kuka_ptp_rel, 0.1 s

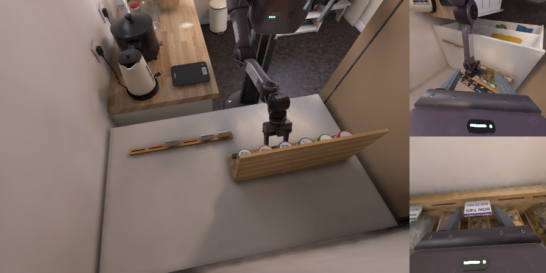R joints 47 -10 -13 54 -3 -72 7, 742 -40 56, 48 11 -87, -22 98 0, 75. L joints 151 58 -84 139 -67 35 -152, 333 68 412, 46 -45 -76, -9 83 -54, 80. Torso joints 754. Base. Camera 1157 -308 862, -49 -6 -87, -4 100 -4

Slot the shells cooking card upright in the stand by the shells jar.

R: PTP_REL {A1 -0.70, A2 0.10, A3 -0.11, A4 1.97, A5 -0.03, A6 -1.26, A7 0.05}
